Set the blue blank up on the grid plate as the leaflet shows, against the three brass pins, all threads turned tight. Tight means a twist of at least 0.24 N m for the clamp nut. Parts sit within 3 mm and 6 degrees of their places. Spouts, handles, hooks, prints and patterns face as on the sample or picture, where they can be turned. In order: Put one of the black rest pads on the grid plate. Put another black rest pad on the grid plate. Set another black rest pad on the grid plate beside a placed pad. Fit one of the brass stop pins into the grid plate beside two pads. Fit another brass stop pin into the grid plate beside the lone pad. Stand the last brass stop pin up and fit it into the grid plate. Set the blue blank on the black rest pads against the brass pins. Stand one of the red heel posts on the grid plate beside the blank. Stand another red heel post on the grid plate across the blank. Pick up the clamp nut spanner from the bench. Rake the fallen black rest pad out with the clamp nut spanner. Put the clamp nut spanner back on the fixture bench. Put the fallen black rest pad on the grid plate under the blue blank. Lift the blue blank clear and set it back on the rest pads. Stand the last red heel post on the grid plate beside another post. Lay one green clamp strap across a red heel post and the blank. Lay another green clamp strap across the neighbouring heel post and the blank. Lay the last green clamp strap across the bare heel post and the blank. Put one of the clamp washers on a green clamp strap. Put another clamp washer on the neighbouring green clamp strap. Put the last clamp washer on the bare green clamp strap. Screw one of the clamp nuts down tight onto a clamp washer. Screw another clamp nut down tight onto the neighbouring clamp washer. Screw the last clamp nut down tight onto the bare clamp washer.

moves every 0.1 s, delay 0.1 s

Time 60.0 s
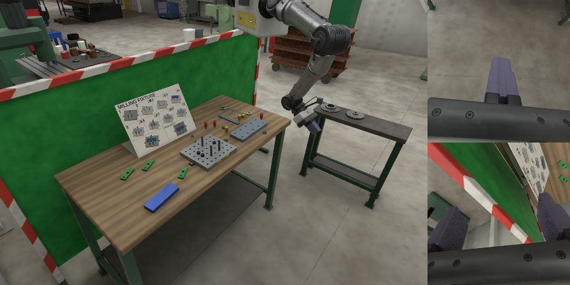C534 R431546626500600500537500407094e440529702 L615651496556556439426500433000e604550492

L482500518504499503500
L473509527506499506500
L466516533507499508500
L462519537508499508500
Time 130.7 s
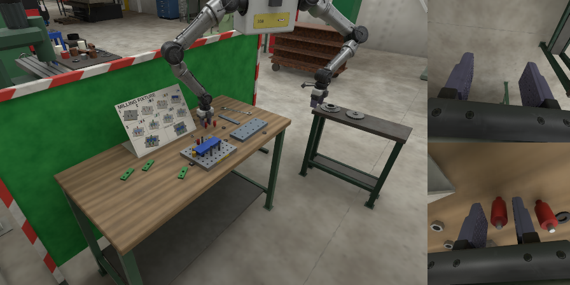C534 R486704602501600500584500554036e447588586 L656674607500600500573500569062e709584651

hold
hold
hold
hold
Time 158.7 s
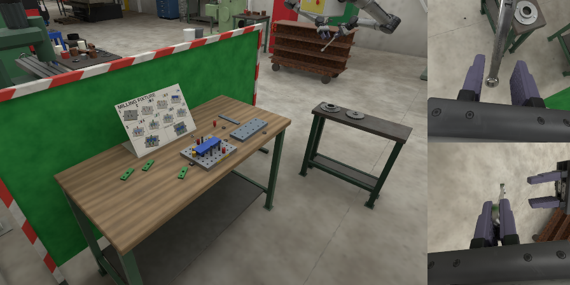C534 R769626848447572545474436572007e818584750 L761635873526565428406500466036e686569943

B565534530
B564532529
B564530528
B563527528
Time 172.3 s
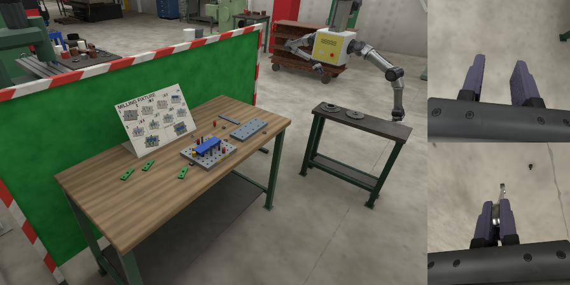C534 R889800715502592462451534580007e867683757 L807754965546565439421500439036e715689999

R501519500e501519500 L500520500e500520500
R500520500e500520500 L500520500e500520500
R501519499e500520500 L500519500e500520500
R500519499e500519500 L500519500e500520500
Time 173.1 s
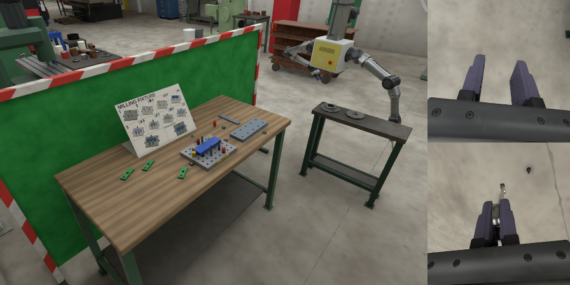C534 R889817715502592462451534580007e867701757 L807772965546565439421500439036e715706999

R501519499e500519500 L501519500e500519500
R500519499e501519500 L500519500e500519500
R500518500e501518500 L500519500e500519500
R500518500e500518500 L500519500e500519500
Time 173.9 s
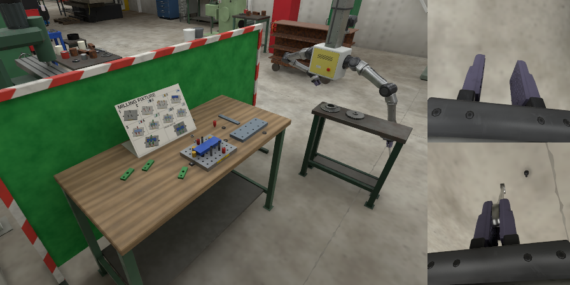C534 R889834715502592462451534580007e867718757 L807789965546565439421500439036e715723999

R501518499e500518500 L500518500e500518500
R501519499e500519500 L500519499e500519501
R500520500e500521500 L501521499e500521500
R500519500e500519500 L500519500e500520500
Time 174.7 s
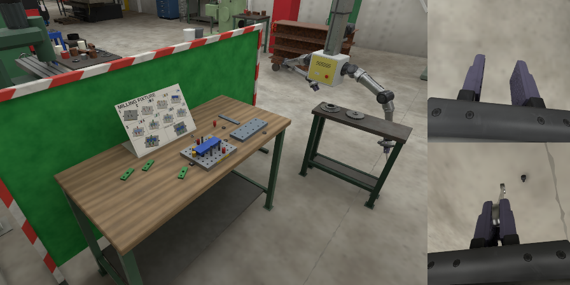C534 R889851715502592462451534580007e867734757 L807805965546565439421500439036e714740999

R500512499e504511499 L500514500e499516501
R500508499e503508500 L501509500e500511501
R501504500 L501505499e500506500
hold
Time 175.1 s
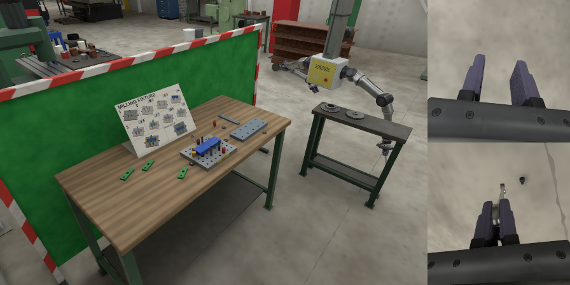C534 R889856714502592462451534580007e868738757 L807810965546565440421500439036e714744999

hold
L500500500
hold
hold
R501504501
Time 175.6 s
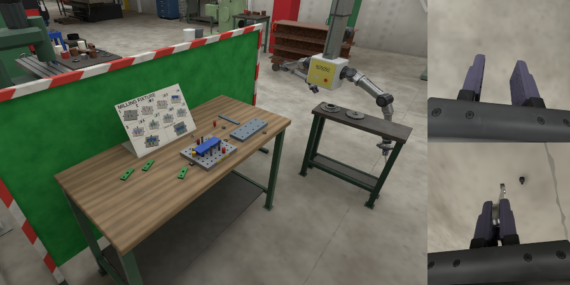C534 R889856715502592462451534580007e868738757 L807811965546565440421500439036e714745999

R501508502499500499500
R501515505497499498500
R500521507497499498500
R500524508497499498500
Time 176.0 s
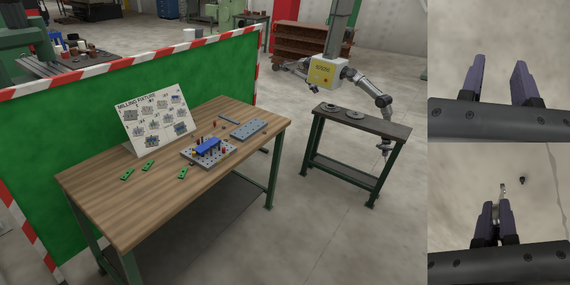C534 R889861716503591459451537579007e865745758 L808811964546565440421500439036e714745999

R500525508496499498500
R501524508496499497500
R501522507497499497500
R501518504
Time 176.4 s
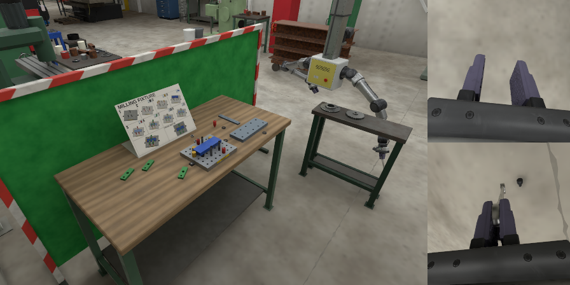C534 R890871720507589455451543576007e860757762 L807811965546565440421500439036e714745999

R501515501
R501513499499500500500
R501512500
R500511500
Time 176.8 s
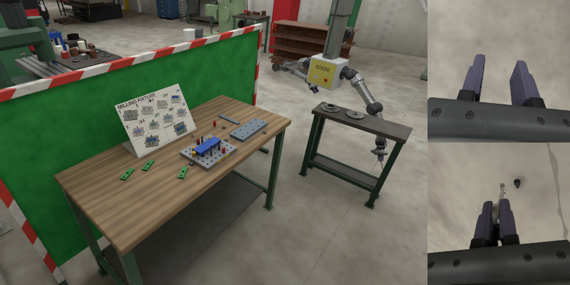C534 R890878720508588454451544575007e858765767 L807811965546565440421500439036e714745999

R500509500
hold
R501501499
hold
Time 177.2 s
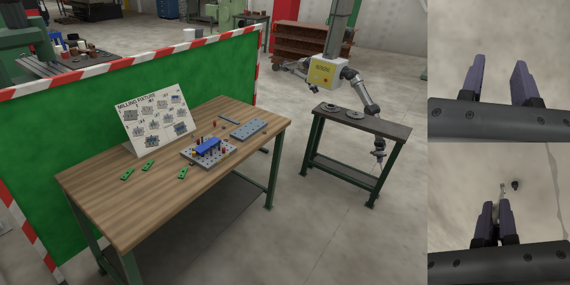C534 R889881721508588454451544575007e858769770 L807811965546565440421500439036e714745999

hold
hold
hold
R500500500
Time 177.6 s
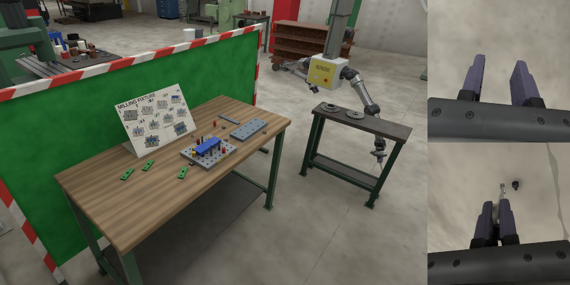C534 R890881721508588454451544575007e858769770 L807811965546565440421500439036e714745999

R499501501499500499500
R499503502498500498500
R498503503498500498500
R498503504498500498500
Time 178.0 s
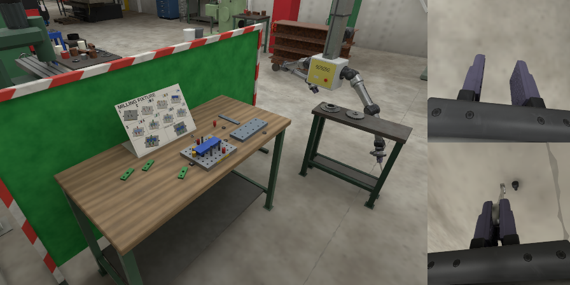C534 R889882721509587452452546574007e857770770 L808811964546565439421500439036e714745999

R498503503498500498500
R499503503498500499500
R499503502497500499500
R498503503497500498500
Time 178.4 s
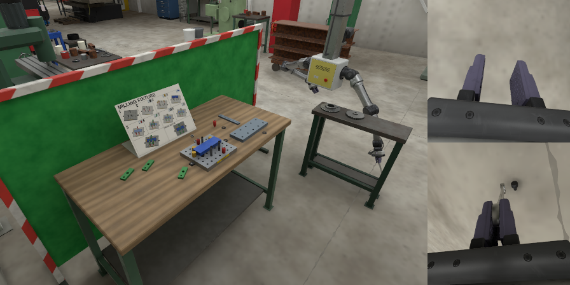C534 R888883723511586450452549573007e856771771 L807811965546565440421500439036e714745999

R498503503498499498500
R498503503498499499500
R498503503498500499500
R498503503498500498500
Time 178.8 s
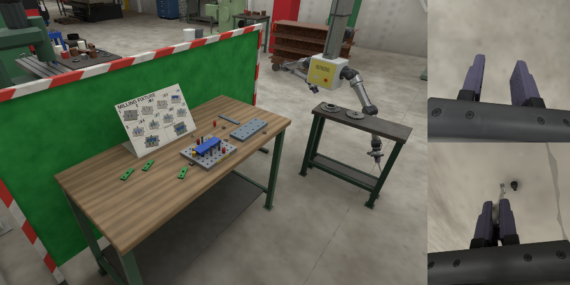C534 R887885724513584447453552571007e854773772 L807811965546565440421500439036e714745999

R498503503498500498500
R498503503498500498500
R498503503498500498500
R498503503498500499500
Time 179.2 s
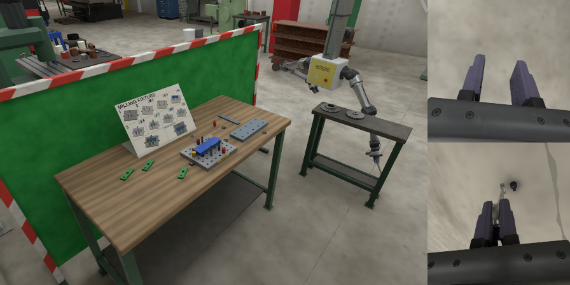C534 R886886726515582444454556569007e853774773 L807811965546565440421500439036e714745999

R499503503498500499500
R500502502498500499500
R500501500
R500501500
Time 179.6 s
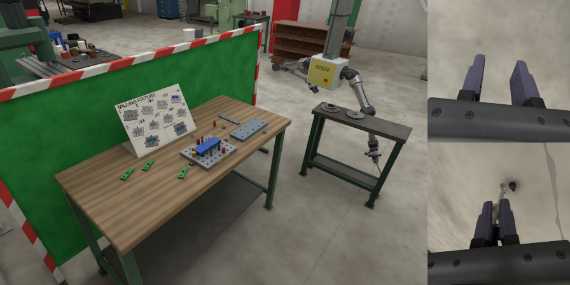C534 R886888727516580442455558568007e852776774 L807811965546565440421500439036e714745999

R500502500
hold
R501501500
R500501499
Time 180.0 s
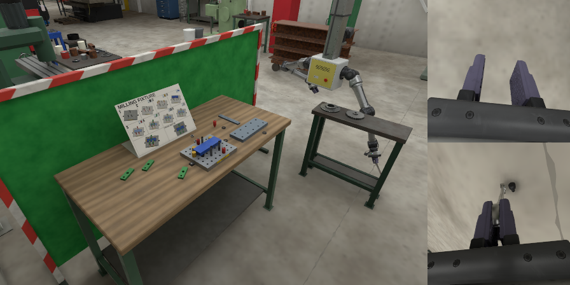C534 R886888727516580442455558568007e852777775 L807811965546565440421500439036e714745999

R500502499
R500502500
hold
R501501500
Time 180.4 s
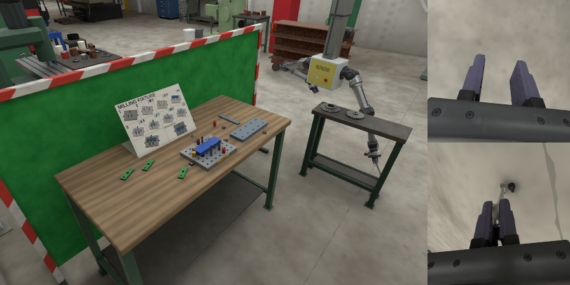C534 R886889727516580442455558568007e852778777 L807811965546565440421500439036e714745999

R501501499
R500502500
hold
R500501500
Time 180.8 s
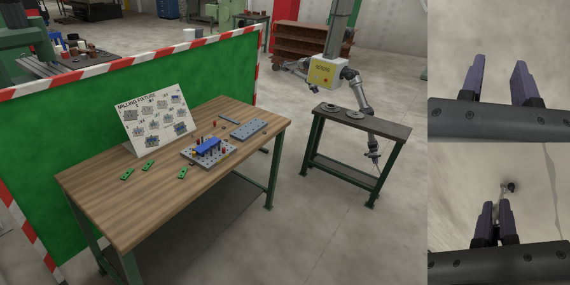C534 R886890727516580442455558568007e852779778 L808811965546565440421500439036e714745999

hold
hold
hold
R497503504496500498500
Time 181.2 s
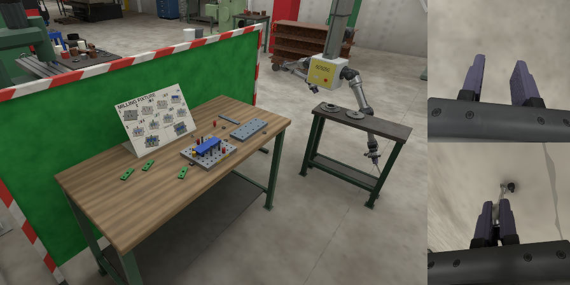C534 R886890727517580442455558568007e852779778 L807811965546565440421500439036e714745999

R494506508493500496500
R495505508
R497501505499500498500
R499499502
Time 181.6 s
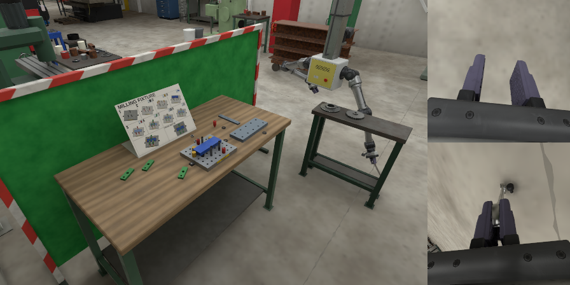C534 R884892730520576437458564564007e850782780 L807811965546565440421500439036e714745999

R500497499500500500500
R503492494505501504500
R507487489511501508500
R509484487514500509500
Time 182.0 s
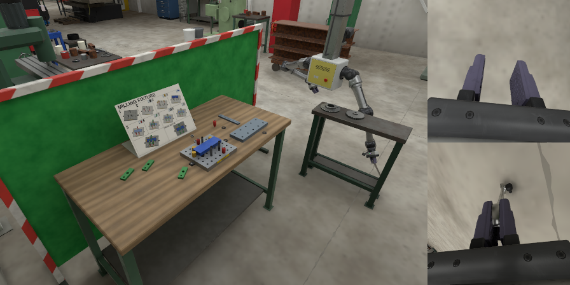C534 R884889728514581444455556569007e852777775 L807811965546565440421500439036e714745999

R508486490512499507500e510482485
R506490493509499505500
R502495498507500504500
R501496500505500504500
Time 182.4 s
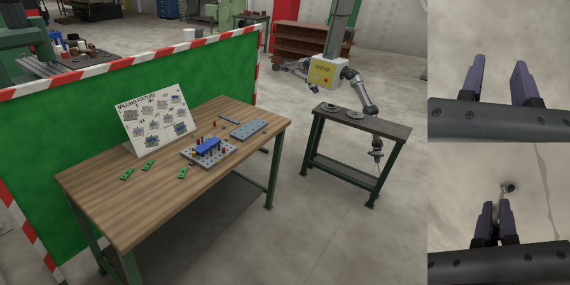C534 R887884725507590457450540576007e855770770 L808811964546565439421500439036e714745999

R500496501505500503500
R501496499504500503500
R501496499504500503500
R500497500504500502500
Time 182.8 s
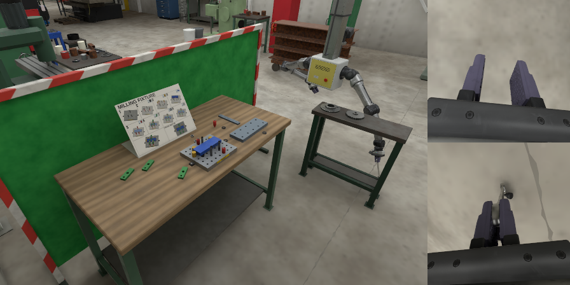C534 R887883725502593463448532579007e856768769 L808811964546565439421500439036e714745999

R498498501504500502500
R498498502503500502500
R498498502503500502500
R500498502504500502500
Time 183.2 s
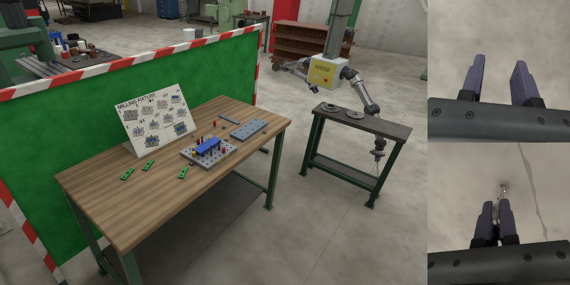C534 R886882726499595468447526580007e856767768 L807811965546565440421500439036e714745999

R500498502504500502500
R499498502503500502500
R498499501502500502500
R499499501
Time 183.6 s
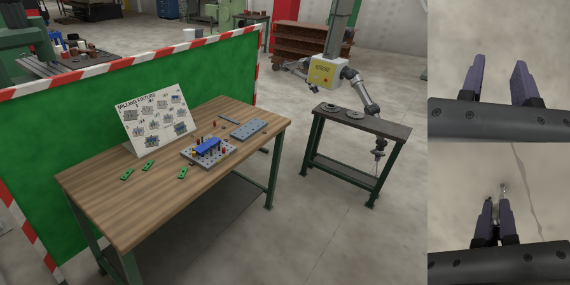C534 R886881727496596473446520582007e856767768 L807811965546565440421500439036e714745999

R499500501501500500500
hold
hold
hold
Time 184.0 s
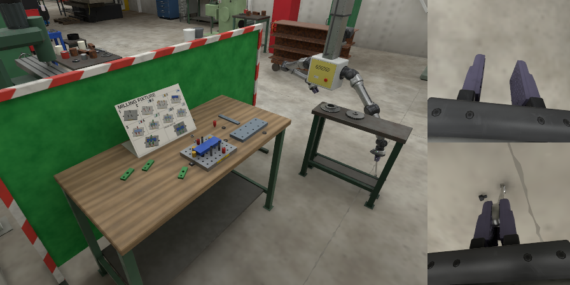C534 R885881727496596474446520582007e855767767 L807811965546565440421500439036e714745999

hold
R501499500
hold
hold
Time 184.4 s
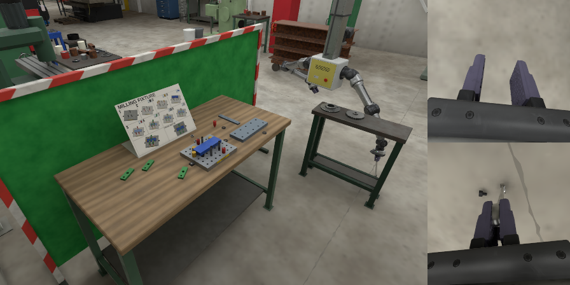C534 R885881727496596474446520582007e855767767 L807811965546565440421500439036e714745999

hold
hold
hold
hold
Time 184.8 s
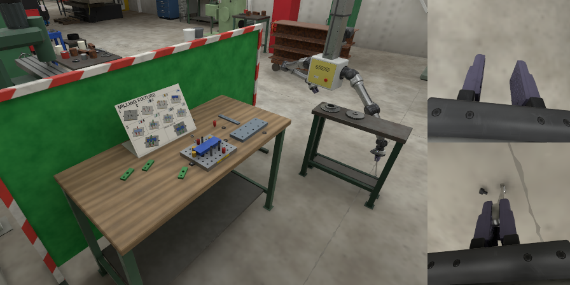C534 R885881727496596474446520582007e855767767 L807811965546565440421500439036e714745999

hold
hold
hold
R502500499500498501500
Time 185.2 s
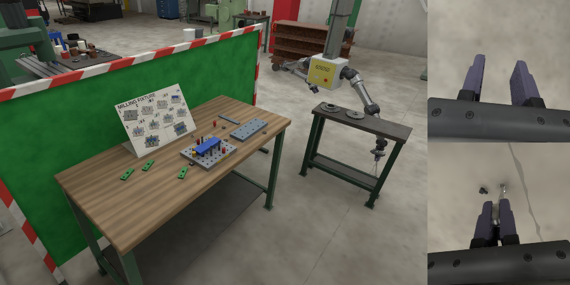C534 R885881727496596474446520582007e855767767 L807811965546565440421500439036e714745999

R504499498500497501500
R506499500500497500500
R509498502
R511498503500500499500
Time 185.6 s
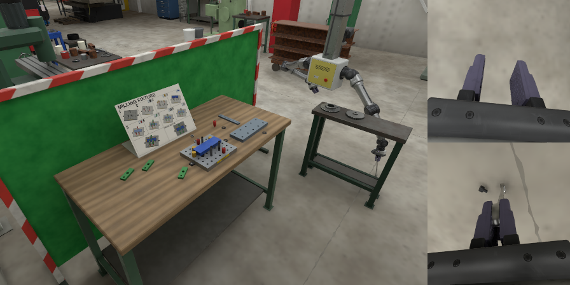C534 R888881727496596474443519580007e856768768 L807811965546565440421500439036e714745999

R513498504499500499500
R514498505498500499500
R514497505498500499500
R512498503498500498500
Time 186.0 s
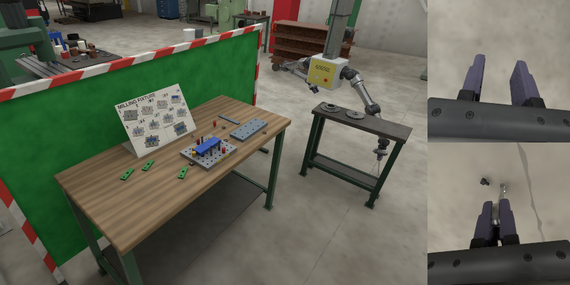C534 R893880730497596472443522579007e859767770 L807811965546565440421500439036e714745999

R509499500498500498500
R506501499496500497500
R504502497495500496500
R503503497494500495500
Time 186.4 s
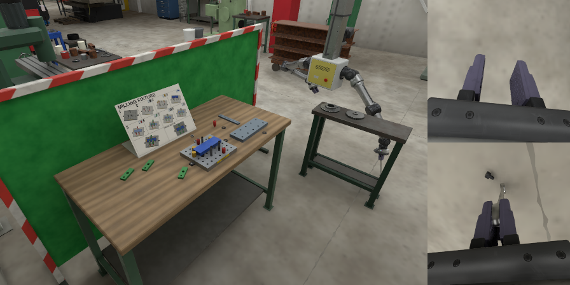C534 R896881729501594467444528578007e860768771 L807811965546565440421500439036e714745999

R503504497493500495500
R501505499492500495500
R499506500492500494500
R496509502491500493500
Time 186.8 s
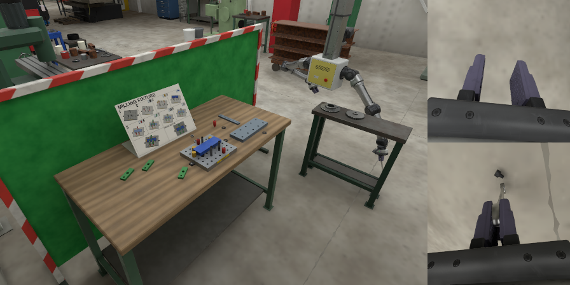C534 R897883729509589456447541574007e860770773 L808811965546565440421500439036e714745999

R494511503491500493500
R493510502493500495500
R494507500496500497500
R497503498
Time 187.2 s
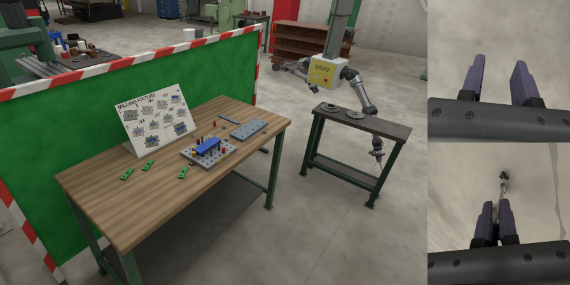C534 R894887730515584448450552569007e857776777 L807811965546565440421500439036e714745999

R499501496499500499500
hold
hold
hold
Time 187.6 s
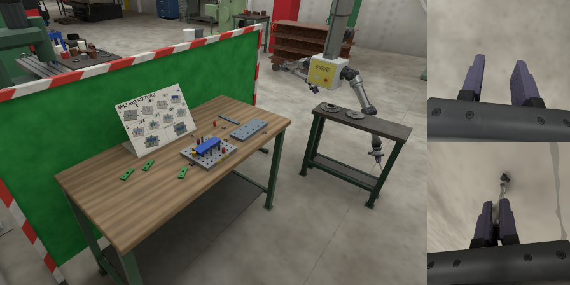C534 R894888729516583447451553569007e856777777 L808811964546565439421500439036e714745999

R499500500
R499499500
R498499500
R497499500
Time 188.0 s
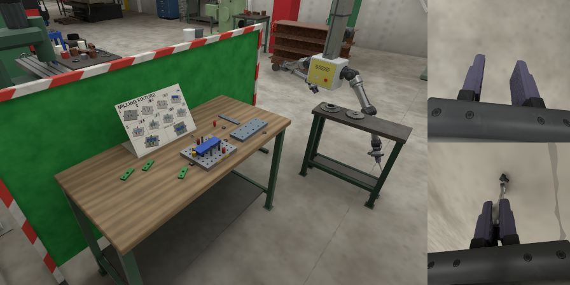C534 R893887729516583447451553569007e856776777 L807811965546565440421500439036e714745999

R496500501
R496499500501500501500
R498497498503500502500
R500495495504500503500
